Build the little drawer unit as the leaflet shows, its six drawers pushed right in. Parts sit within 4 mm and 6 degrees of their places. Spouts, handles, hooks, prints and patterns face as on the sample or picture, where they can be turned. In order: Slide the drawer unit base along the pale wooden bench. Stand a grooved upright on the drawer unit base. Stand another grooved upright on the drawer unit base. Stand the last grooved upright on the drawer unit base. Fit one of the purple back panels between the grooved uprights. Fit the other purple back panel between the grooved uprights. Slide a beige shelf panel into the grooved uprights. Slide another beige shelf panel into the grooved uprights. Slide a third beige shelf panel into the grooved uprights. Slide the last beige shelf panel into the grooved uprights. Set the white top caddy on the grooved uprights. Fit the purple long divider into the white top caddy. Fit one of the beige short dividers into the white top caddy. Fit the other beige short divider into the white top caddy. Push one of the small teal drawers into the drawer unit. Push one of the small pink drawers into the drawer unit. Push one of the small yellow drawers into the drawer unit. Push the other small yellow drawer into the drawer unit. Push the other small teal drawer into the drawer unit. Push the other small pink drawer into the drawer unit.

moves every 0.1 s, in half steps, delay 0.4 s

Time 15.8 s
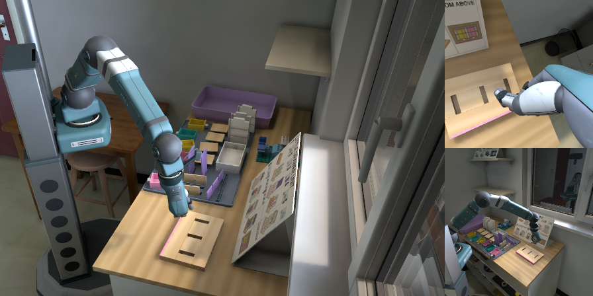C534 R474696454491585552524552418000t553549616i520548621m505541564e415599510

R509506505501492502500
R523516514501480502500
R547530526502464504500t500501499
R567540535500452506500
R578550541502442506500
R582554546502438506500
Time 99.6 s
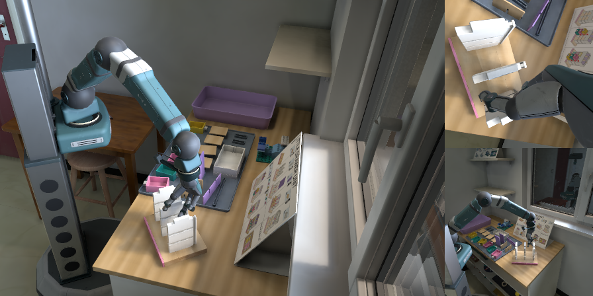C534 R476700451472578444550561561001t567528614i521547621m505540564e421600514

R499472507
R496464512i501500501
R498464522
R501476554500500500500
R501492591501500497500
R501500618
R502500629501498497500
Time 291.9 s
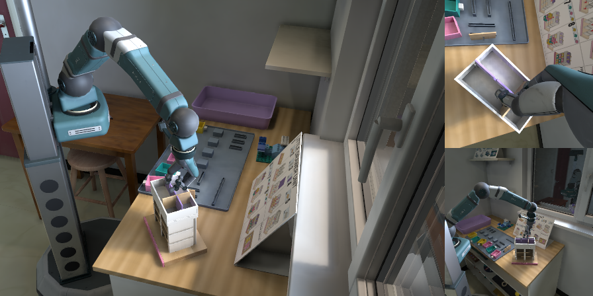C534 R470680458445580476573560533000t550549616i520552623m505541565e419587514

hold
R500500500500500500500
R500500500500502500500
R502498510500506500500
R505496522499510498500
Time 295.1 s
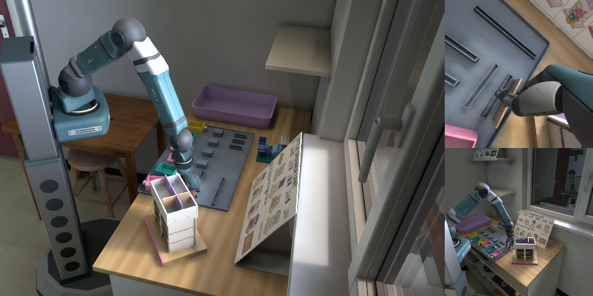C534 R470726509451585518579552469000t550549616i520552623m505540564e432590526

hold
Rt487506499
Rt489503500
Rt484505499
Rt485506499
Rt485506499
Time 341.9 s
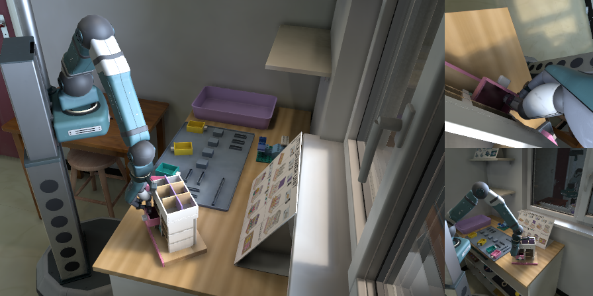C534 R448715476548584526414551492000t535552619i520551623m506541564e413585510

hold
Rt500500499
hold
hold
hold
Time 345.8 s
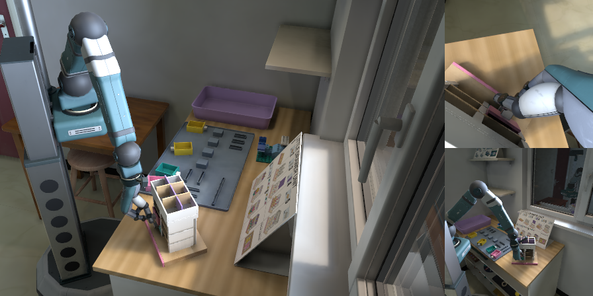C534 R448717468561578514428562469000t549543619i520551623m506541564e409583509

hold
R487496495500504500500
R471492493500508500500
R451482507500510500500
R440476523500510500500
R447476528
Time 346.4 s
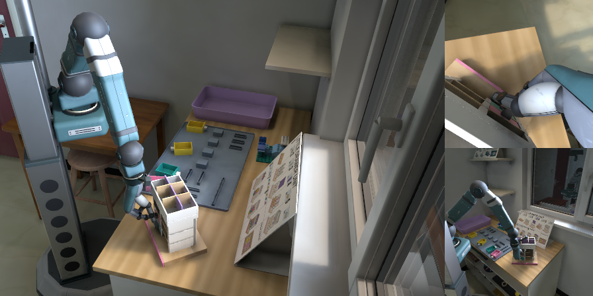C534 R449717468561578515428562468000t551543619i520551623m506541564e409583510

R466484523500504500500
R484492513
hold
hold
hold
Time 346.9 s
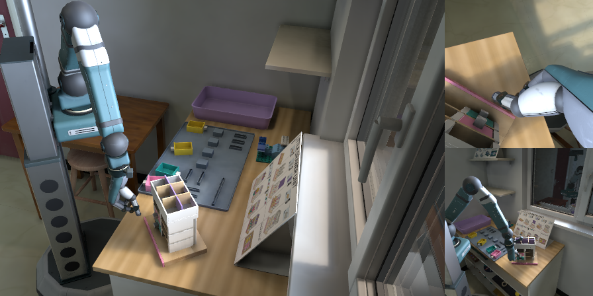C534 R437712472562578510426562474000t551543619i520551623m506541564e402577513

R500500511501488502500
R501502523499472503500
R501504543500450504500
R499506561498428505500
R500506574498412505500
R503508581499406507500
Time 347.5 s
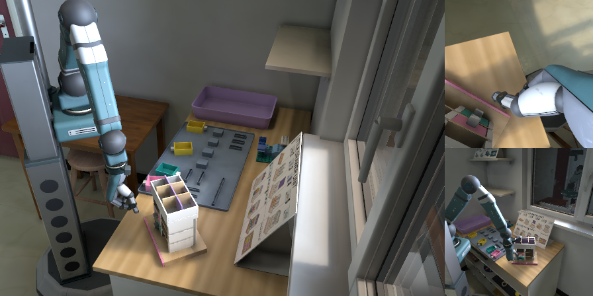C534 R435711474561578512427562472000t551543619i520551623m506541564e401575515

R506508582499402507500
R507508579498402505500
R509506579498402505500
R512506577498400505500
R514508576498402505500
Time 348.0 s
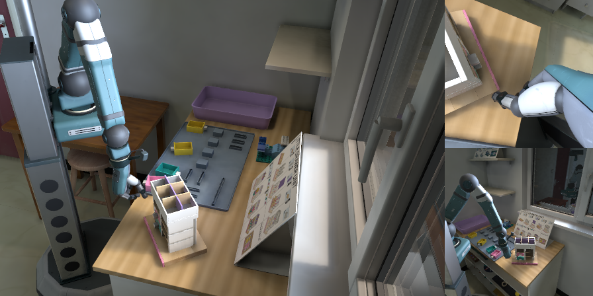C534 R435713491538581545457558431000t551543619i520551623m506541564e403573519

R516508576497402503500
R516508576497402503500
R514506576497402503500
R514506574497402503500
R514506574497402503500
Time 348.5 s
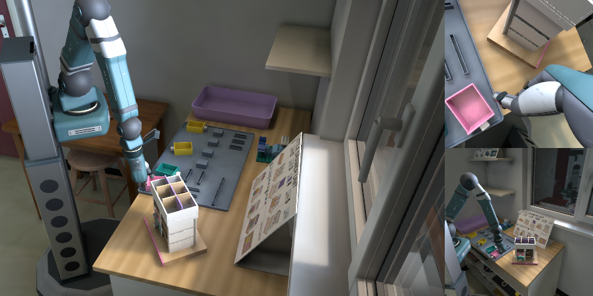C534 R435715512485583554527556422000t551543619i520551623m506541564e409573526

R514508574497402503500
R514508574499402503500
R513506573499402503500
R513506573499402503500
R510506572499402503500
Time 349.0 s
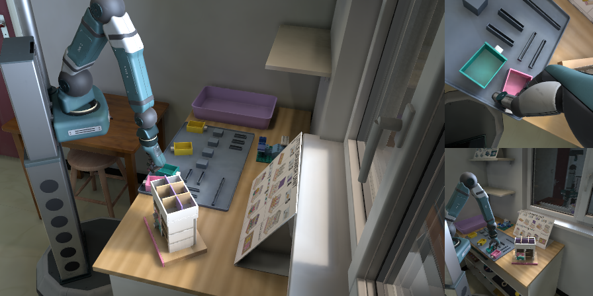C534 R437717530447583519578556472000t551543619i520551623m506541564e417573537

R509506570498402501500
R509508570498402501500
R509508570498402501500
R510508567498402501500
R510506565498402501500
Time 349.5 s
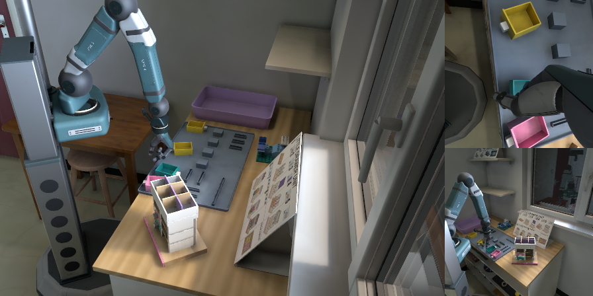C534 R440719547452581467569558543000t551543619i520551623m506541564e423574552

R512506564498402501500
R514508566498402501500
R516508565498402501500
R520508563498402501500
R524508564499402503500
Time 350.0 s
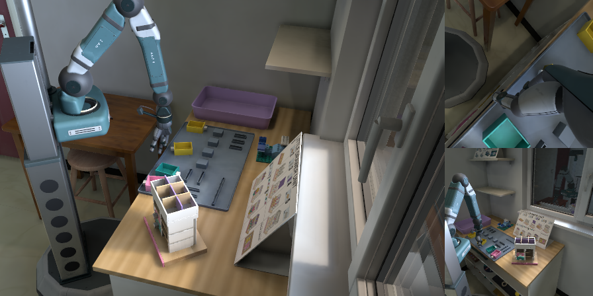C534 R444720564497580440508560580000t551543619i520551623m506541564e425576567

R527508565499404503500
R528508562500408500500
R526508557500414500500
R519504542500436500500
R513502527500460500500
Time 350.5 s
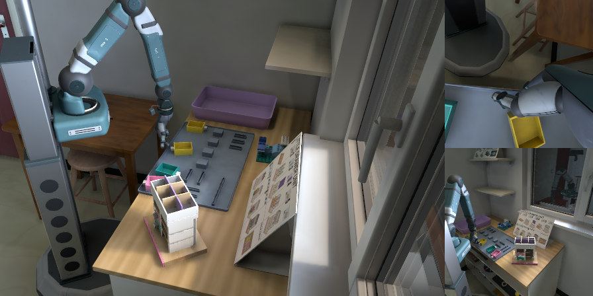C534 R451722582545580459442560554000t551543619i520551623m506541564e424579580

R505502513500482500500
R502502504500494500500
hold
hold
Rt500502499i501496498
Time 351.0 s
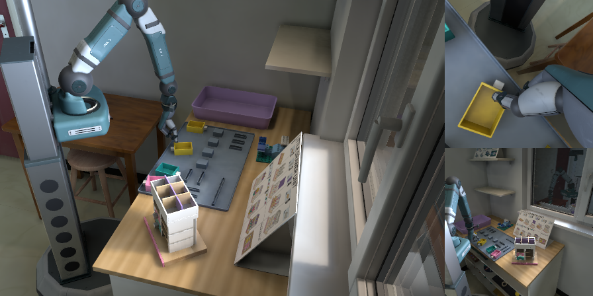C534 R458724597560580495420560507000t551543619i520551623m506541564e424581587

Rt503502498
hold
Rt503501498i500499500
hold
hold
hold
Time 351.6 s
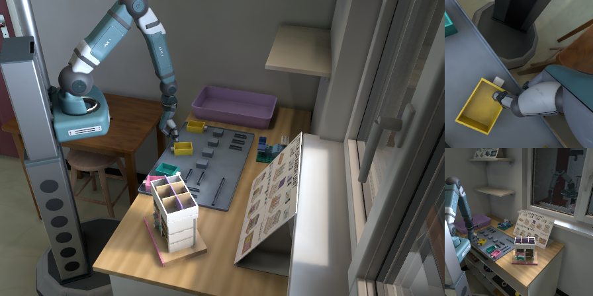C534 R458724597560580496420560505000t552544618i521548621m506541564e424582587

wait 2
R500510500500492500500t500501500
R502520499500484500500
R502530499500486500500
R500532500
R500520500
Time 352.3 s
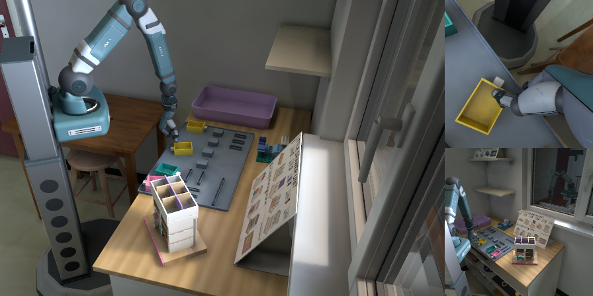C534 R458724597560580497420560504000t555545616i521547621m506541564e424582587

hold
hold
Rt488504502
hold
Rt488503502
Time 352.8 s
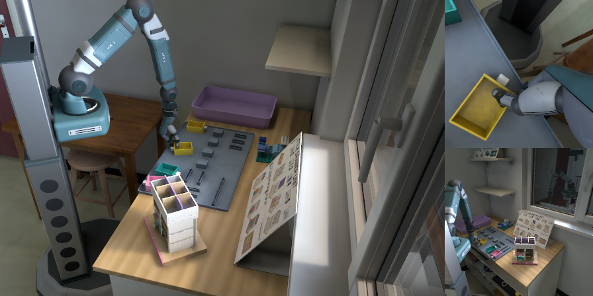C534 R458731597560580501420560498000t555546616i521547621m506541564e429586589

Rt488502501
Rt488502501
Rt488503500
Rt489505498
Rt489508497
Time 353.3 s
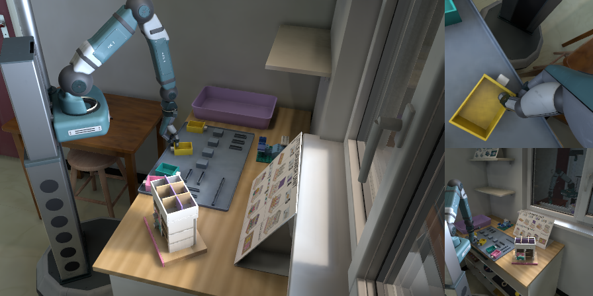C534 R458731597560580501420560498000t542550618i521547621m506541564e429586589

Rt489509495i500498499
Rt490510495i500497499
R500502500t490509496
Rt492507497
R500498500
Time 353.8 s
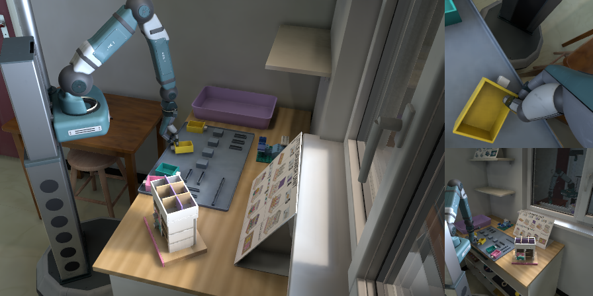C534 R458731597560580501420560498000t534551619i520548622m506541564e429586589

R500484500
R498468496500504500500
R496456480498526501500
R493450462499552503500
R490456446499576503500
R489464437497588503500
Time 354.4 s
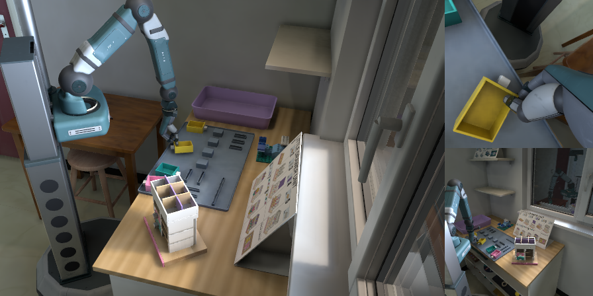C534 R458729597560580501420560498000t534552618i520549622m506541564e428585588

R490468435497594503500
R490470435496596502500
R490472435496594502500
R493472436497594503500
R496472437495594504500
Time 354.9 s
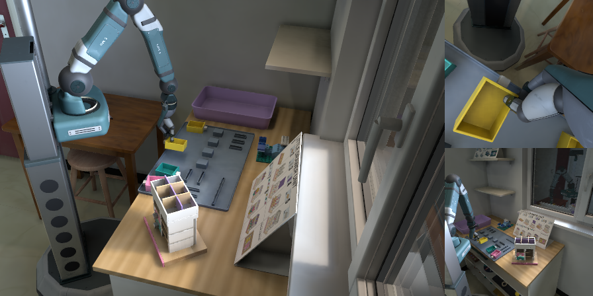C534 R456718585551581471428559537000t534552618i520549622m506541564e422577580

R496472437495594504500
R496472437494594502500
R495474435494596502500
R495474435494594502500
R495474435494594502500
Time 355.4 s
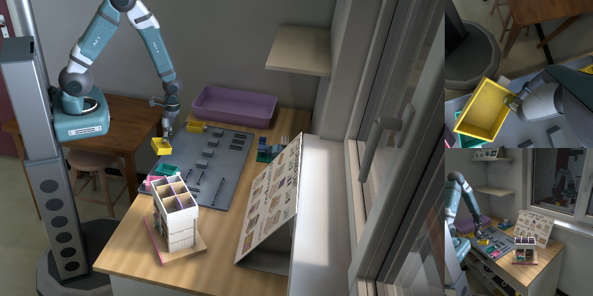C534 R452710566508580440481560577000t534552618i520549622m506541564e419572568

R495474435494594502500
R495476435495594504500
R493476436495594504500
R490474435495592504500
R488474434495592504500
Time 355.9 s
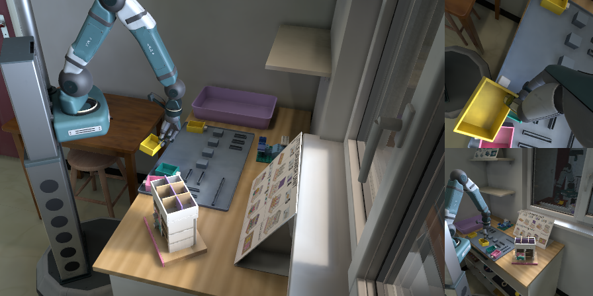C534 R448703549456577453545564563000t534552618i520549622m506541564e416569555

R488474434493594505500
R488476434494594507500
R488474434494594507500
R485474433494592507500
R483474433494592507500
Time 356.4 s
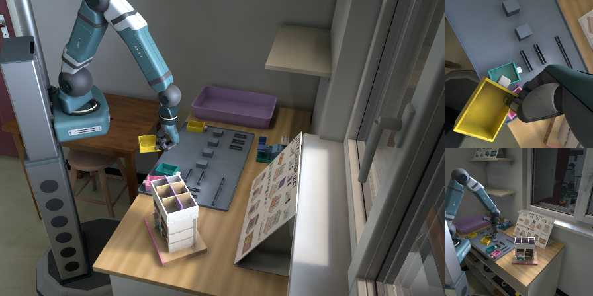C534 R445696532432573502573568504000t534552618i520549622m506541564e410567544

R481474434494594507500
R481472434495594509500
R481472434495592509500
R481472434493592509500
R481470434494592511500
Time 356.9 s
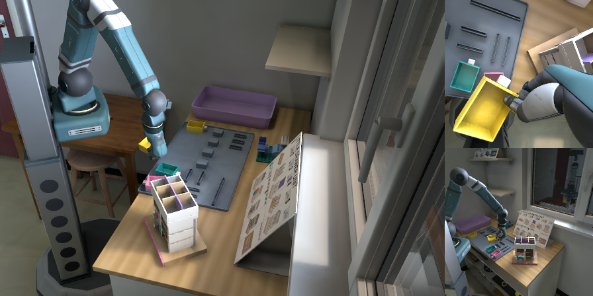C534 R441689515452571552545570445000t534552618i520549622m506541564e402566536

R480472435495592513500
R481474434495592513500
R481476434495592513500
R485480437495588513500
R486484441495580513500
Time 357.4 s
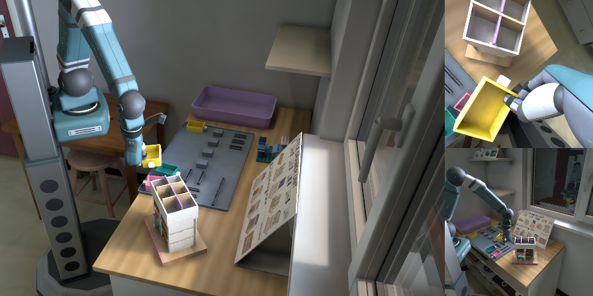C534 R437683499497572569487568428000t534552618i520549622m506541564e395565532

R489498453496564510500
R493520466497548508500
R496562476499534507500
R496600480498528505500
R499614483497522503500
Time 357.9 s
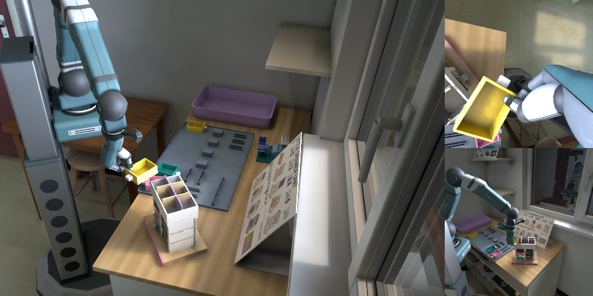C534 R433676478542578546427559466000t534552618i520549622m506541564e392565528

R504604490497518503500
R515568500499508503500
R525530509498498501500
R521506509
R507500506500498500500
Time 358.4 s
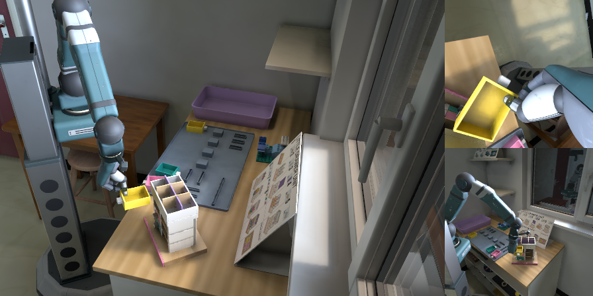C534 R431694470550581529416554491000t534552618i520549622m506541564e397573516

hold
hold
R506498500497498499500
R513498501
R511498500497498499500
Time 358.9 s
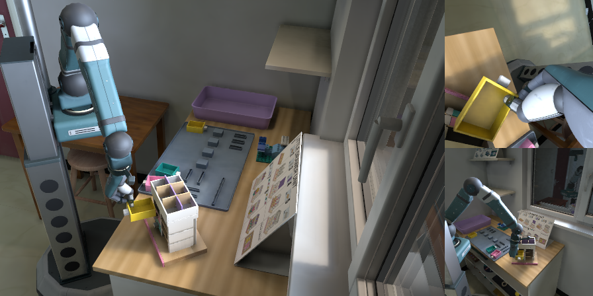C534 R435704471550582528416553493000t534552618i520549622m506541564e402578511

hold
hold
hold
R503500503
R509500505500498500500
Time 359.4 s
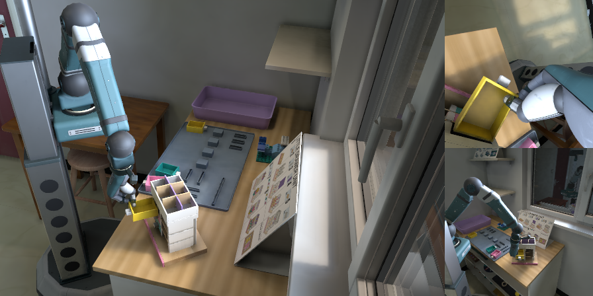C534 R437704471550582528416554491000t534552618i520549622m506541564e403578512

R511500506
R509500505
R505500502
hold
hold
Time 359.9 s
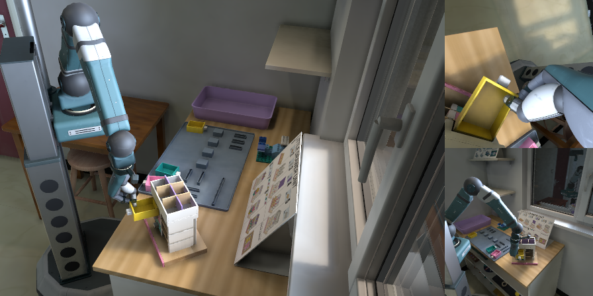C534 R438704472550582528416554490000t534552618i520549622m506541564e403577512

hold
R506500504501500502500t495504498i500498499
R514500507
R520502511
R522502512
R522502512498500501500
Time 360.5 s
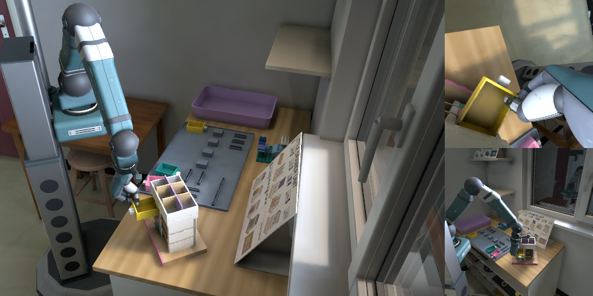C534 R439704472549582528416554490000t534552618i520549622m506541564e404578513

R522502511t495504499
R519502509
R515502509
R509500505
hold
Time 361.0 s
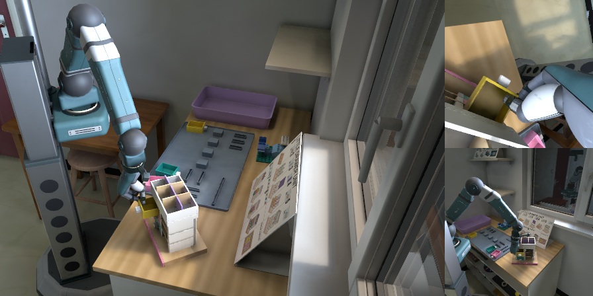C534 R444704475548583528415553490000t535551618i520548622m506541564e407578514

R500500500
hold
R498500501500500500500t504494502i500499500
Rt504491503i500499500
R500500500t503489504i500501500
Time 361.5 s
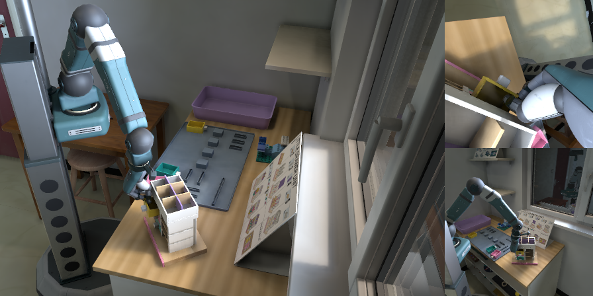C534 R447705477548583527415552490000t535551618i520548622m506541564e409579515

Rt503492503i500501500
Rt501499500
Rt501505498
Rt500507497
Rt501503499
hold
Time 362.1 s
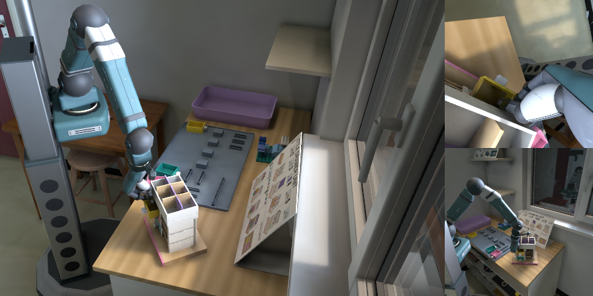C534 R447705477548583527415552490000t539541622i520549622m506541564e409579514

Rt501499501
hold
Rt501500500
Rt501500500
hold
R499500503t500499500
R496498506t500499500
R498490505t500498501
R499480503
R500468500
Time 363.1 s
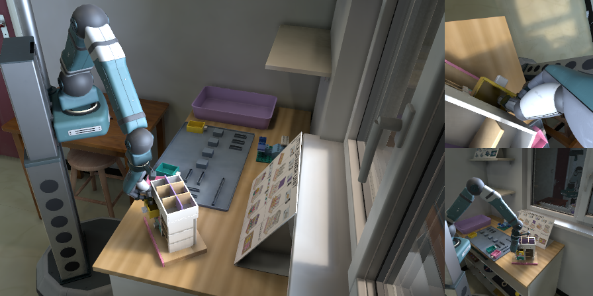C534 R447705477548583527415552490000t542545620i520549622m506541564e409579514

R499460498500498500500
R494468490497498497500
R485482480492496490500
R472496459482492483500
R462504444476490479500
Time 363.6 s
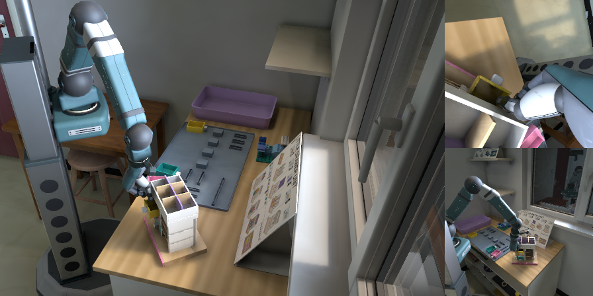C534 R447701478548583527415552490000t542543621i520549622m506541564e407576517

R462514444475490480500
R471524456477490486500
R486538476486494493500
R497548493
R502548499
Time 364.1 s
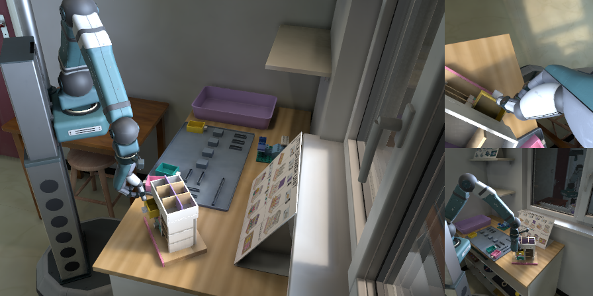C534 R442696469555581521422559479000t542543621i520549622m506541564e400573518

R503538501
R501522502
hold
hold
hold
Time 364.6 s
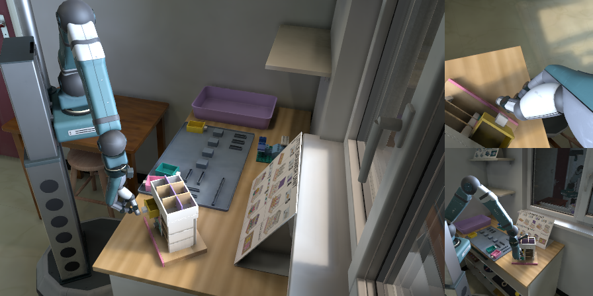C534 R438706463560579515427561469000t542543621i520549622m506541564e400576512

R510498504t504500499
R522494511499500498500
R533492517
R535492518499502498500t503500499
R532494515t503500499
R524496512t503500499
